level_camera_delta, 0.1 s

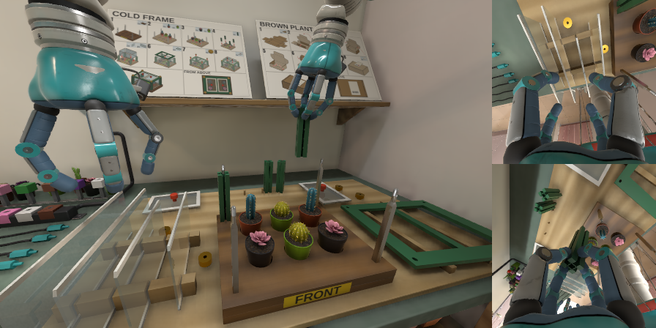R 130 -2 383, -19 98 10, -11 8 -99, 17, tips 0 -15 123, 16 0 123, 0 15 123, -15 0 123. L -167 70 192, 0 100 -1, 75 0 67, 61, tips 0 38 123, 37 0 123, 0 -37 123, -37 0 123. Base. Camera 1110, 0 29 96, 100 0 0

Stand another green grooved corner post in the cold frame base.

R539486490499477501485t500518489i475500485m500475484r527500482 L500500500500500500501t500501500i501500500m500499500r499500500 B500500500
